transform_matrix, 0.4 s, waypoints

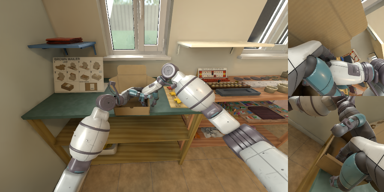R 794 -66 38, 5 -1 -100, 2 100 -1, 28, tips 21 34 153, 30 82 155, 6 82 154. L 790 -60 130, -4 -100 -5, -97 3 25, 116, tips 21 10 153, 30 -126 155, 6 -126 154. Base. Head -3 33. Camera 269 -5 444, 84 -5 -54, -5 -100 0
right matrix: -0.998 0.022 0.053 0.794 0.021 1.000 -0.009 -0.066 -0.054 -0.008 -0.999 0.038; gripper: 0.028; thumb: 0.021 0.034 0.153; index: 0.030 0.082 0.155; middle: 0.006 0.082 0.154
left matrix: 0.248 -0.968 -0.044 0.790 -0.055 0.032 -0.998 -0.060 0.967 0.250 -0.045 0.130; gripper: 0.116; thumb: 0.021 0.010 0.153; index: 0.030 -0.126 0.155; middle: 0.006 -0.126 0.154
base: 0.000 0.000 0.000
head: -0.053 0.568

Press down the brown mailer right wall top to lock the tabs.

right matrix: -0.998 0.030 0.054 0.792 0.029 1.000 -0.010 -0.065 -0.054 -0.008 -0.999 0.038; gripper: 0.013; thumb: 0.021 0.041 0.153; index: 0.030 0.072 0.155; middle: 0.006 0.075 0.154
left thumb: 0.021 0.011 0.153; middle: 0.006 -0.127 0.154
head: -0.052 0.570
